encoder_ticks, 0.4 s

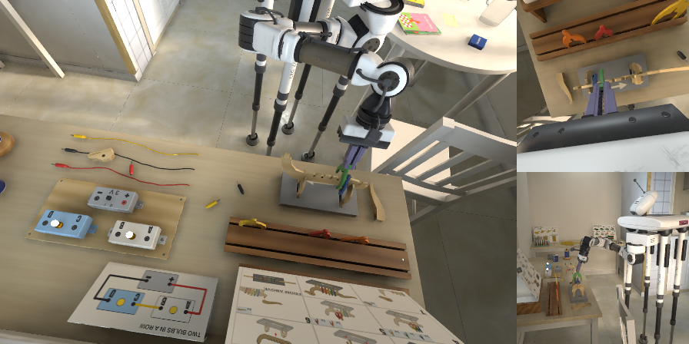R joints 100 97 -71 128 90 -90 -120, 597 -242 927, 29 -17 -94, -51 -86 0, 5. Torso joints 529. Base. Camera 774 -615 1432, -41 25 -88, 38 92 8
3185,3148,1237,3506,3071,1020,679,5,529,0,0,2048

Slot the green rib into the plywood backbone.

3186,3132,1211,3518,3042,1031,685,0,529,0,0,2048
